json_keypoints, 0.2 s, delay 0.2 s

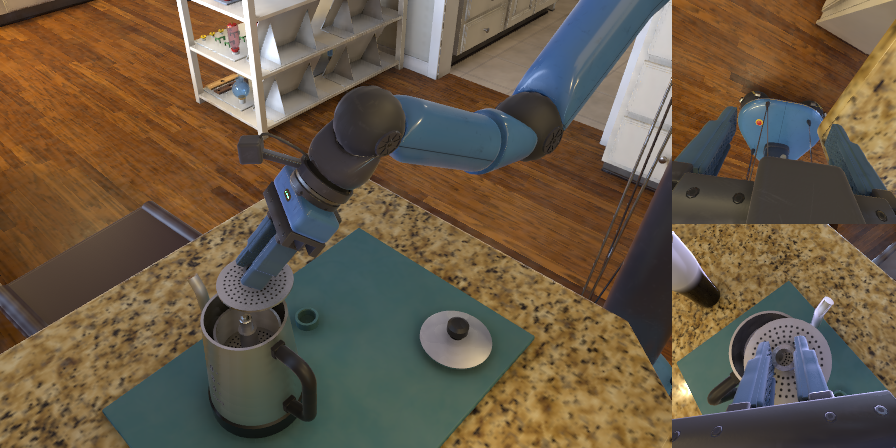R 698 -539 1150, 46 -44 -77, -70 -72 0, 23. L 529 62 981, 0 0 -100, 0 -100 0, 94. Base. Camera 1061 -222 1629, -66 -37 -66, -48 88 -1
{"right": {"points": [642.9, -485.7, 1242.2, 712.9, -523.1, 1149.7, 682.8, -554.2, 1149.6]}, "left": {"points": [528.5, 61.6, 1101.3, 528.5, 4.7, 981.3, 528.5, 118.7, 981.4]}, "base": [0.0, 0.0, 0.000]}

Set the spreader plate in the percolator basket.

{"right": {"points": [672.3, -481.9, 1228.5, 735.4, -527.7, 1136.6, 721.6, -542.2, 1136.6]}, "left": {"points": [528.5, 61.7, 1101.4, 528.4, 4.8, 981.4, 528.4, 118.8, 981.4]}, "base": [0.2, 0.1, 0.000]}
